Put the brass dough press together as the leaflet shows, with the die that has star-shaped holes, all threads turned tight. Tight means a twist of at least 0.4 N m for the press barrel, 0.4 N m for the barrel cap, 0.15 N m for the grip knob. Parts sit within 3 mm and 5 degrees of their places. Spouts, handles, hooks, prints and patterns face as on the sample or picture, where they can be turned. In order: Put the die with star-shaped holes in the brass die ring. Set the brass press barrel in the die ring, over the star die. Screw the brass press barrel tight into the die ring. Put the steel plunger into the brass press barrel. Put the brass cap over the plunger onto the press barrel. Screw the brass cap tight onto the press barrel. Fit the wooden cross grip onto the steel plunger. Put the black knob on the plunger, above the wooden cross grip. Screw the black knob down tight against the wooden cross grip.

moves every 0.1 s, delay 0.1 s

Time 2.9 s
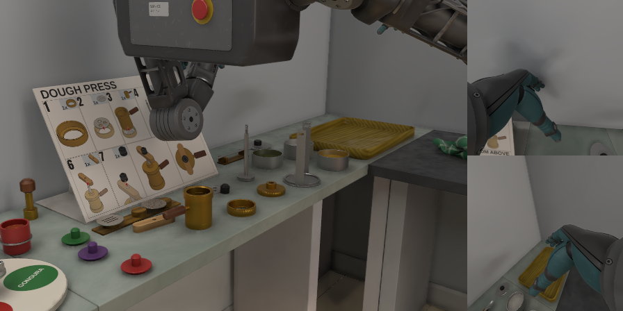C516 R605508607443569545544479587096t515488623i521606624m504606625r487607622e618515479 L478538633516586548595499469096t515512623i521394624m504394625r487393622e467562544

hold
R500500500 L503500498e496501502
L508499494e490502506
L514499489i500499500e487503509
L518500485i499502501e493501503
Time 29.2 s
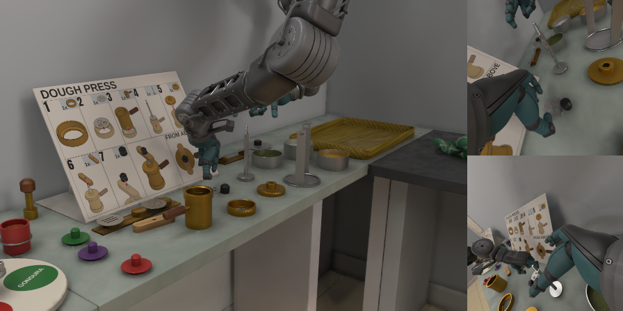C516 R515568597464544418408500540096t515488623i523606624m506606625r490540566e551485689 L488603562500600500485500401030t516484607i516422607m506456574r490460566e533518476

R500500500
hold
hold
L502507501501501500500t499503503i499497504
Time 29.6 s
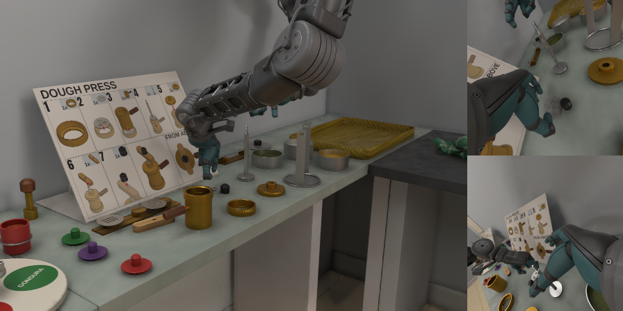C516 R515568597464544418408500540096t515488623i523606624m506606625r490540566e551485689 L487603562500600500485500401030t516484607i516422607m506456574r490460566e534519477

L503515502
L503518503
L502517502501500501500t500501501
L500515500
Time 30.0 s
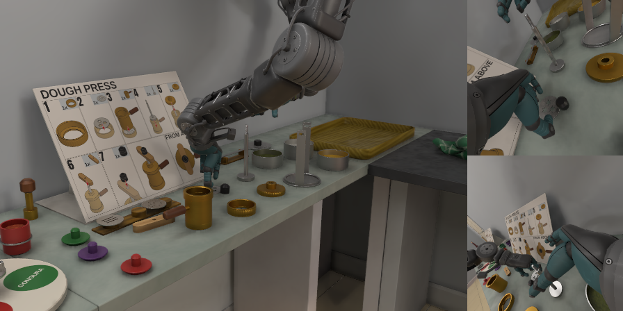C516 R515568598464544418408500540096t515488623i523606624m506606625r490540566e551485689 L488608563500600501484501401035t515487610i515419611m506456574r490460566e534519479

L501513499
L500508500
hold
hold
Lt501494497i501507497
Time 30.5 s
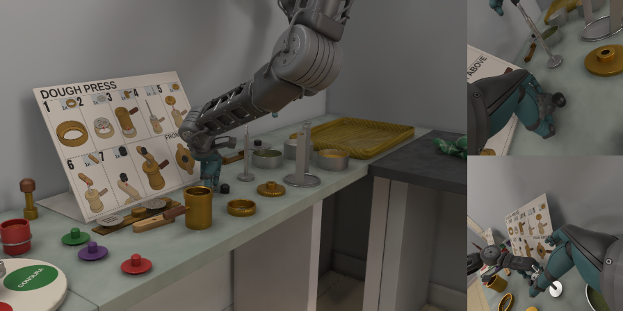C516 R515568597464544418408500540096t515488623i523606624m506606625r490540566e551485689 L488612563499600501484501401035t515487610i515419611m506456574r490460566e534520481

Lt501493499i500502500
L501502501t500496500i500503500m500500499r500500498
Lt499496500i500504499m500500497r500500497
Lt500496499r500500497
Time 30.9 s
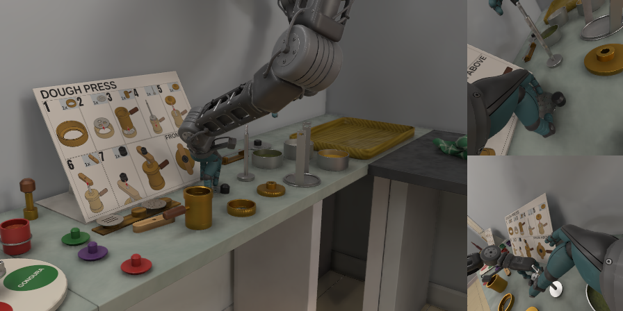C516 R515568597464544418408500540096t515488623i523606624m506606625r490540566e551485689 L488612563499600501484501401032t516485609i516421610m506456574r490460566e534520481

Lm500500497r500500497
Lm500500497r500500497
hold
Lm500500497r500500497
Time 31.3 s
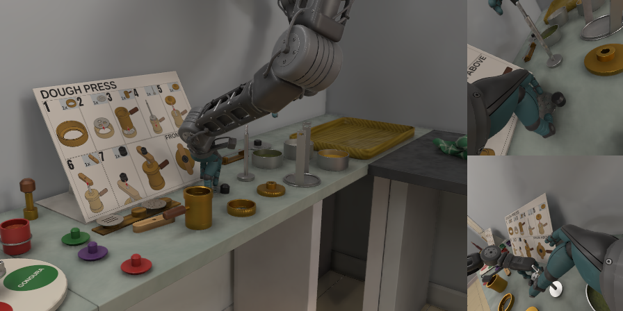C516 R515568597464544418408500540096t515488623i523606624m506606625r490540566e551485689 L488612563499600501484501401032t516486609i516421609m506456569r490460561e534520482

hold
L498499502m500500497r500499498
L495495504
L494485504
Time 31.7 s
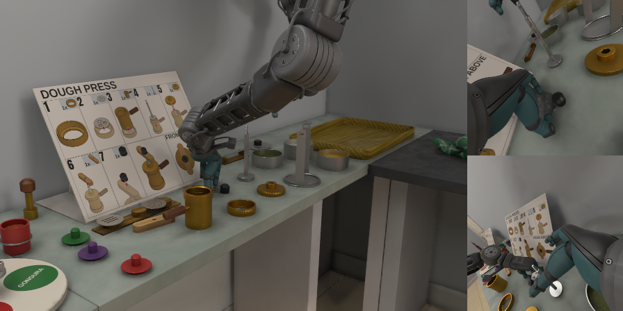C516 R515568597464544418408500540096t515488623i523606624m506606625r490540566e551485689 L487612564499600501484501401031t516485609i516422609m506456566r490459558e533520482

L496476502500499500500m500499499r499499499
L499474497499493499500t501496498i501503498
L502479494499487498500t500500499i501506499m500501509r500501508
L503488496500489498500t500500499i500503499
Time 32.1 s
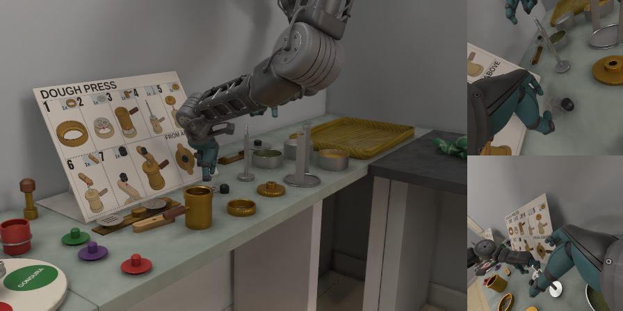C516 R515568597464544418408500540096t515488623i523606624m506606625r490540566e551485689 L487603564500600501490501400024t516480607i517426608m506455565r490458558e534519478

Lt500499499i501504499m500500506r500501505
Lt501496499i500502500m500499502r500500502
Lt501496500
Lt500499500i499499500
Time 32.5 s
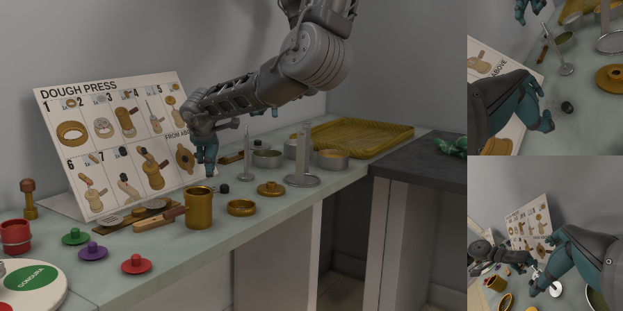C516 R515568597464544418408500540096t515488623i523606624m506606625r490540566e551485689 L487601563501600501497501400019t517477606i517431607m506456574r490460566e537519476

L500503500t500502501i500498501
L500506502500501501500t499506503i499494503
L501511503500502501500t499509504i499490504
L502515503500502501500t499508503i499491503
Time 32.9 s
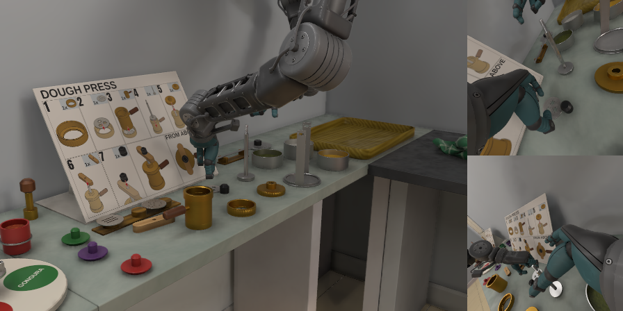C516 R515568597464544418408500540096t515488623i523606624m506606625r490540566e551485689 L487604564500600501496501400027t516483609i516424610m506456574r490460566e536519477

L501515502500502501500
L501512502i499498500
L500510501
L500510500
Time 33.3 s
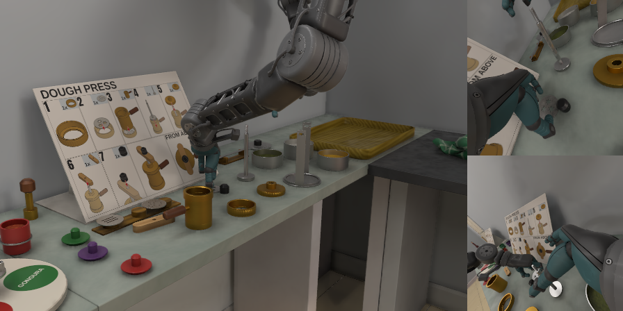C516 R515568597464544418408500540096t515488623i523606624m506606625r490540566e551485689 L488609564499600501494501400035t516487610i515419611m506456574r490460566e536520480

L500510500
L500509500
L500506500
hold
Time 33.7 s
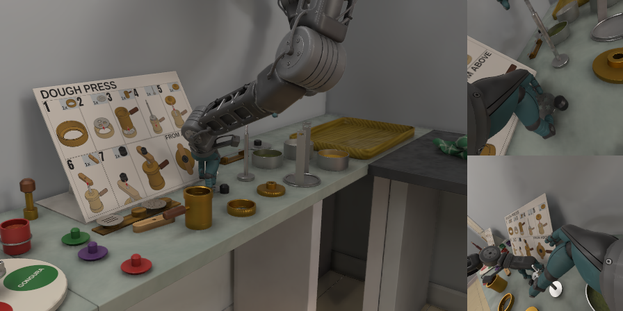C516 R515568597464544418408500540096t515488623i523606624m506606625r490540566e551485689 L487612564499600501494501400035t516488610i515419611m506456574r490460566e535521482

hold
Lt501492497i502508497
Lt499496500i500502500
Lt499496500i500503500m500500498r500500498
R501500500 Lt499496500i500503500m500500497r500500497
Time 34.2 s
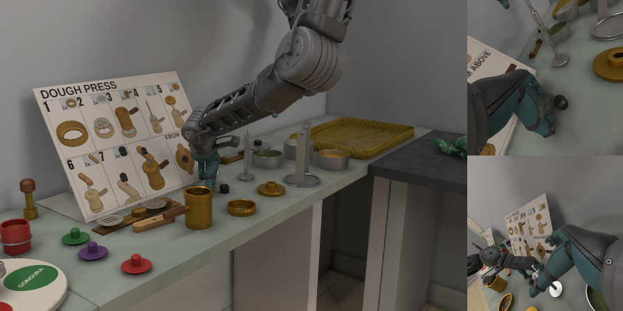C516 R515568597464544418408500540096t515488623i523606624m506606625r490540566e551485689 L487612564499600501494501400032t516486609i515421610m506456574r490460565e535521482

Lm500500497r500500497
Lm500500497r500500497
Li501504499m500500497r500500497
hold
Lm500500497r500499497
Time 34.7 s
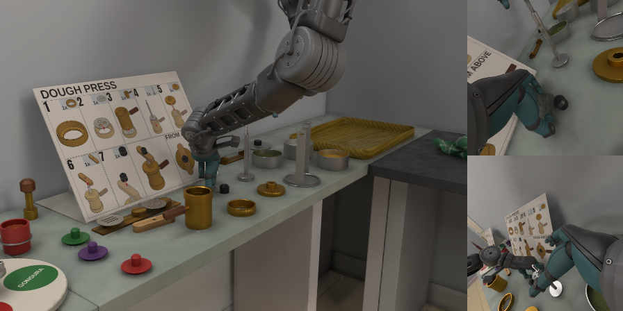C516 R515568597464544418408500540096t515488623i523606624m506606625r490540566e551485689 L487612564499600501494501400032t516486609i516421610m506456569r490460561e535521482

L501500500
L500495500m500500497r500499498
L499488500
L498481500
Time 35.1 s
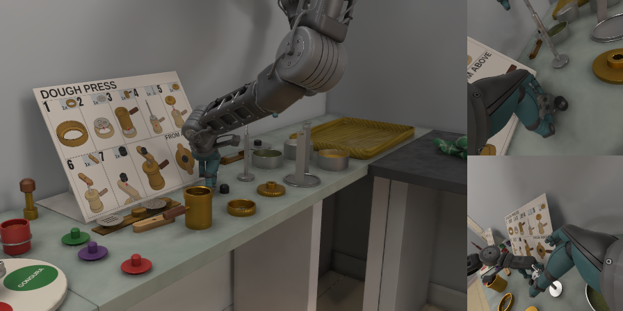C516 R515568597464544418408500540096t515488623i523606624m506606625r490540566e551485689 L488610564499600501494501400032t515486609i516421610m506456565r490458558e536521481

L498479500500499500500
L499481499500494500500
L501484496500489499500
L505485492500483496500
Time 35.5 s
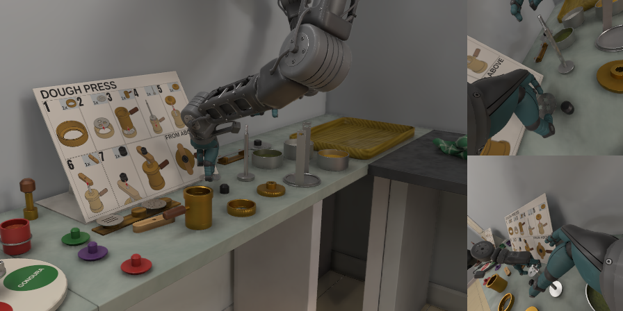C516 R515568597464544418408500540096t515488623i523606624m506606625r490540566e551485689 L487602564500600501502501400032t515486609i516421610m506456565r490458558e538520476

L507485486500479494500t501495499r500499499
L508486481501477494500
L510488478502477493500
L512491476502477492500
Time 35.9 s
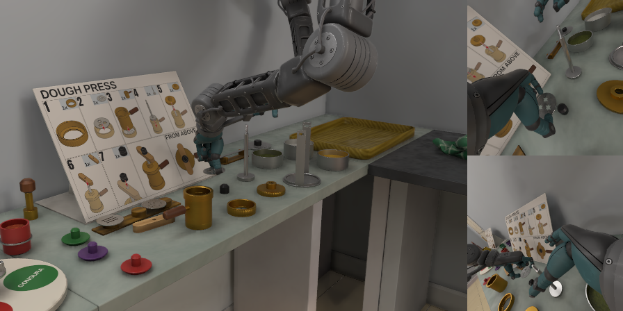C516 R515568597464544418408500540096t515488623i523606624m506606625r490540566e551485689 L490597558507600503529501404032t516486609i516421610m506456565r490457557e546519471

L512493474503477492500
L513496473504477492500
L513498472505477492500
L513500472506478492500
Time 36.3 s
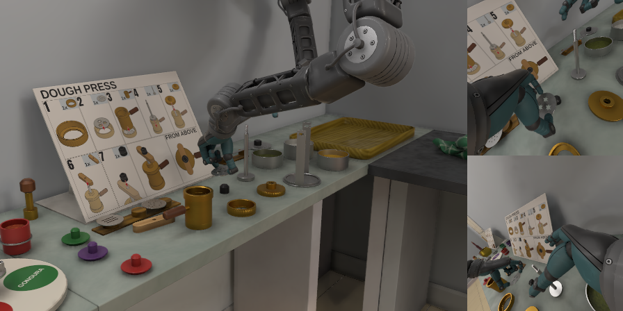C516 R515568597464544418408500540096t515488623i523606624m506606625r490540566e551485689 L496594548517598512559500419032t516486609i516421610m506456565r490457557e560516464

L513501472507478493500
L513503472508478493500
L513504474509478494500
L512506476509478494500
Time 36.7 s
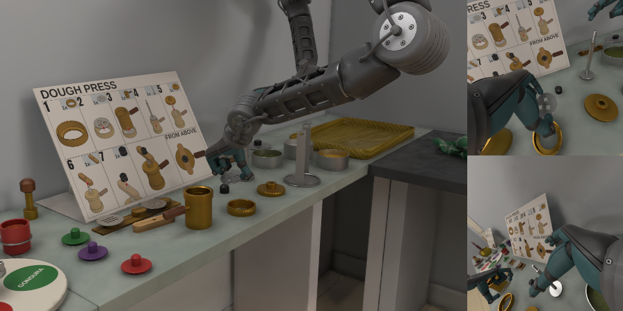C516 R515568597464544418408500540096t515488623i523606624m506606625r490540566e551485689 L502595536520593532583501445032t516486609i516421610m506456565r490457557e574509457

L511508478510479494500
L510510482511479495500
L507510485511480497500
L505508491509485498500
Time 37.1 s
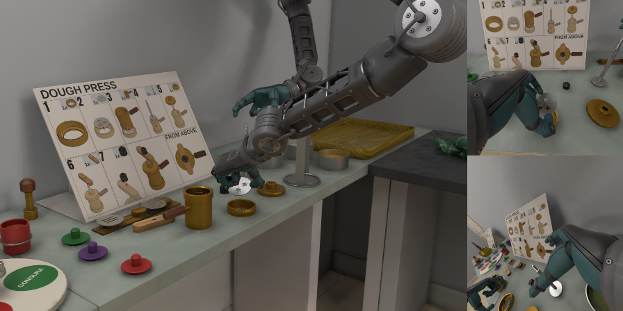C516 R515568597464544418408500540096t515488623i523606624m506606625r490540566e551485689 L505597529516586549595500469032t516486609i516421610m506456565r490457557e579505455

L501506495507489500500e493496492
L499505496505492500500e494498495
Le497499498
hold
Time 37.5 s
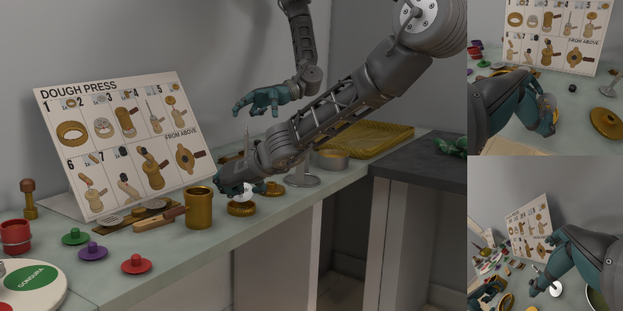C516 R515568597464544418408500540096t515488623i523606624m506606625r490540566e551485689 L506600527509581558599501484032t516486609i516421610m506456565r490457557e578503452

L500500500
hold
hold
L500505501
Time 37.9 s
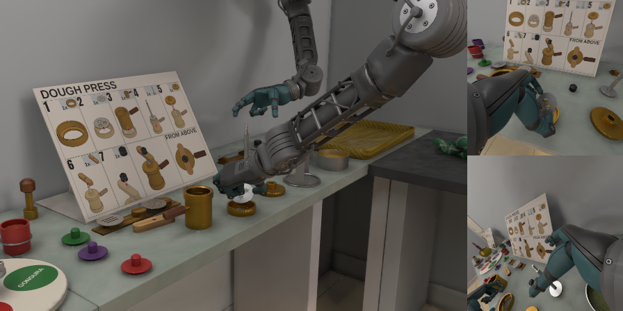C516 R515568597464544418408500540096t515488623i523606624m506606625r490540566e551485689 L506600527509581558599501484032t516486609i516421610m506456565r490457557e578503452

L500510501e505508511
L500512501e505509513
L500511500e505508512
L500510499e505507512
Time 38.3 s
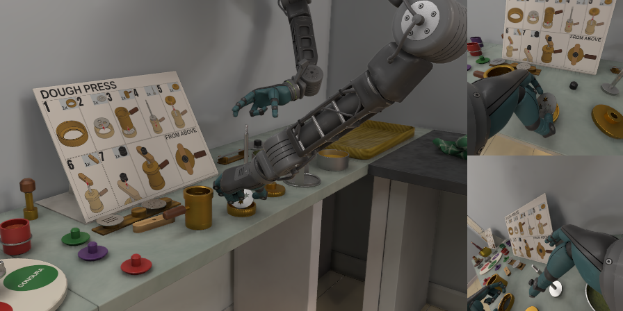C516 R515568597464544418408500540096t515488623i523606624m506606625r490540566e551485689 L506604527509581558599501484032t516486609i516421610m506456565r490457557e580506457

L501509500e505506511
Le503504506
hold
L500500499
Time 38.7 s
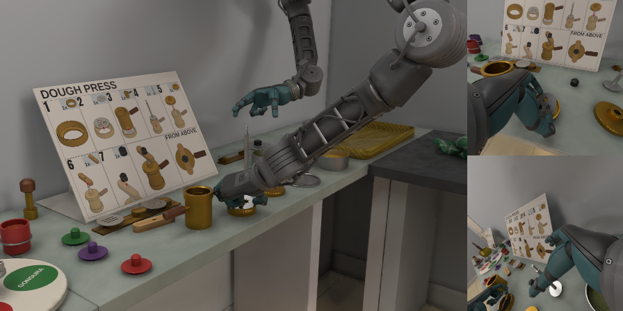C516 R515568597464544418408500540096t515488623i523606624m506606625r490540566e551485689 L506607528509581558599501484032t516486609i516421610m506456565r490457557e581508460

hold
Lt501497499i500503499
L500499500t500499500i500501500
L500498500t500501502i500499502
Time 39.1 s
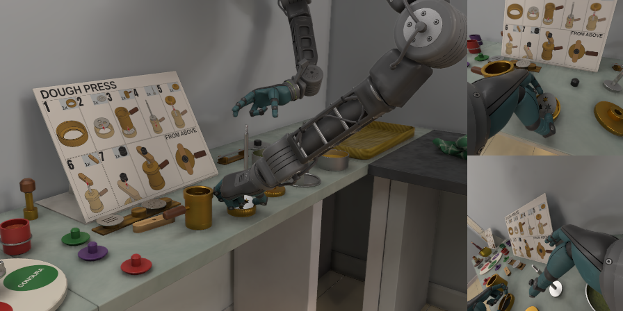C516 R515568597464544418408500540096t515488623i523606624m506606625r490540566e551485689 L506607527509581558599501484032t516486609i516421610m506456565r490457557e581508459

L500497500t499502504i500497505
L500496500t500505507i500495508m500500501r500501501
L499493500t500504505i500496505m500501505r500502505
L499490500t500503503m500500506r500501505
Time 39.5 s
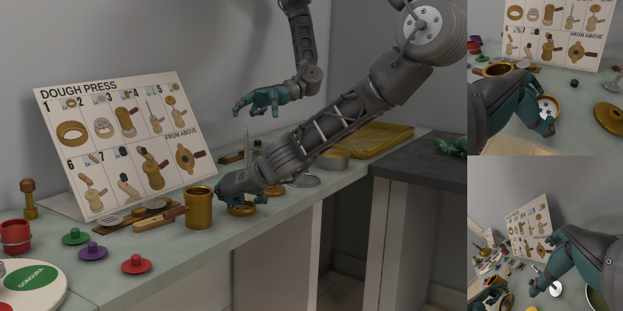C516 R515568597464544418408500540096t515488623i523606624m506606625r490540566e551485689 L506605527509581558599501484039t516490616i516416618m506456567r490459559e581507457

L499486499t499501501i499499500m500500506r500501506e488487480
L500483500m500500504r500501504e486485478
L499484499m500500503r500501503e492488484
L500488501500500500500e500493493
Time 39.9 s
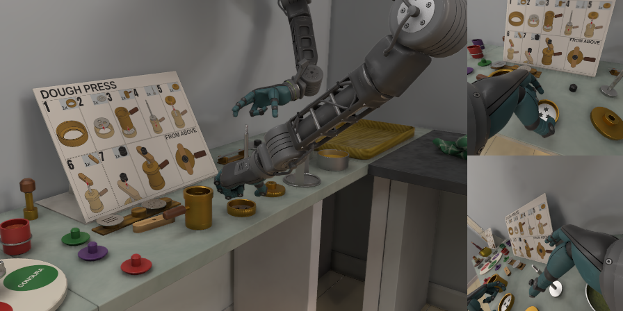C516 R515568597464544418408500540096t515488623i523606624m506606625r490540566e551485689 L506599527509581558599501484040t515491617i515415618m506457573r490460565e577503451

L500493501r500500501e502497498
L500497501e501499499
Le500500499
hold
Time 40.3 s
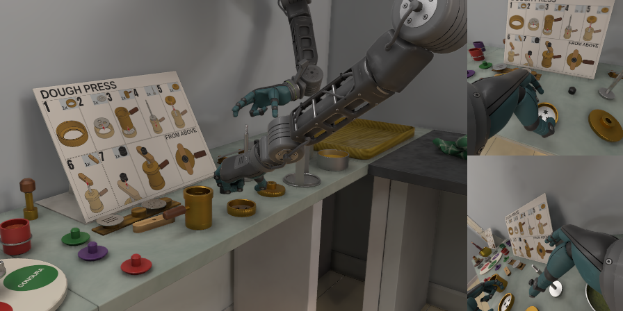C516 R515568597464544418408500540096t515488623i523606624m506606625r490540566e551485689 L506597527509581558599501484040t515491617i515415618m506456574r490460566e577501449

hold
hold
Lt500502502i501497503m500500505
Lt501508506i503490507m499495523
Lt500515507i505486507m498472544
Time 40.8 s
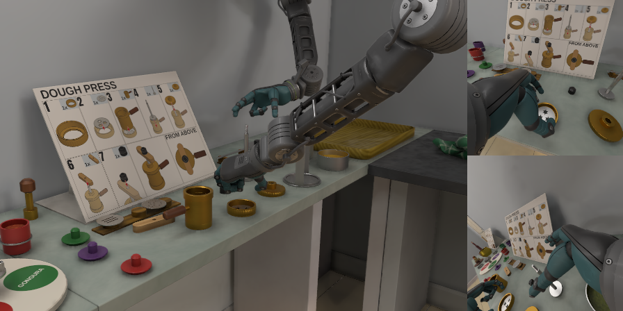C516 R515568597464544418408500540096t515488623i523606624m506606625r490540566e551485689 L506597527509581558599501484043t515493618i515413620m507457578r490460566e577501449

Lt500516504i506487503m498449542
Lt501511501i506494501m501446525
Lt500506499i504495499m503467505
Lm502484499
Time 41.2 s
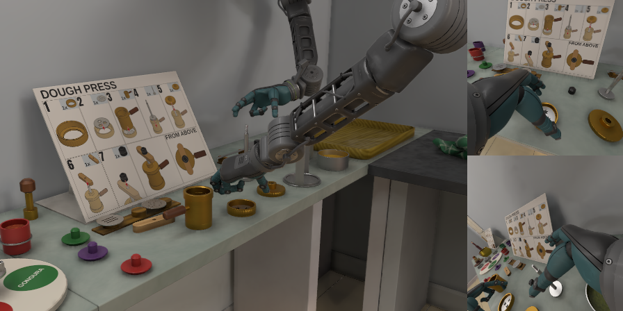C516 R515568597464544418408500540096t515488623i523606624m506606625r490540566e551485689 L506597527509581558599501484095t516510624i523397625m505403626r490460566e577501449

Lm501494499
L500498500t499495501i500504500m500507500
L499491499t500489501i500510500m500513500
L496482496499500500500t500492501m500512500
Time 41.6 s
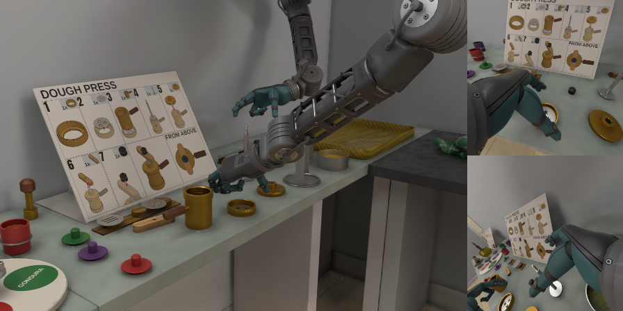C516 R515568597464544418408500540096t515488623i523606624m506606625r490540566e551485689 L506595527509581558599501484088t515506624i523404627m506403625r490460566e579501449

L489472489498500500500t500494500
L481466481497500500500t500495500
L471468473496499500500i500499500m500502500
L465475468496499500500t500492501i500502500m500504500r500500497
